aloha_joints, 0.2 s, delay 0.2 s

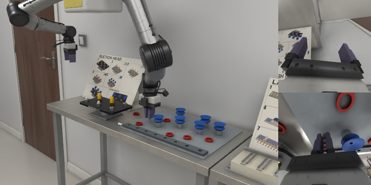R joints 1 39 -65 103 18 -67 46, 201 -198 36, 0 0 -100, 29 -96 0, 10. L joints -66 18 39 130 44 -76 -16, 24 475 231, 0 0 -100, 0 100 0, 94. Torso joints 675. Base. Camera -477 -1253 489, 49 83 -26, 86 -50 1
[-1.150, 0.318, 0.681, 2.263, 0.767, -1.333, -0.272, 1.00, 0.020, 0.688, -1.133, 1.792, 0.312, -1.176, 0.800, 0.11, 0.675, 0.000, 0.000, 0.000]

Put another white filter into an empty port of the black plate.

[-1.151, 0.318, 0.682, 2.265, 0.767, -1.334, -0.271, 1.00, -0.013, 0.614, -1.168, 1.978, 0.214, -1.401, 0.901, 0.00, 0.674, 0.000, 0.000, 0.000]
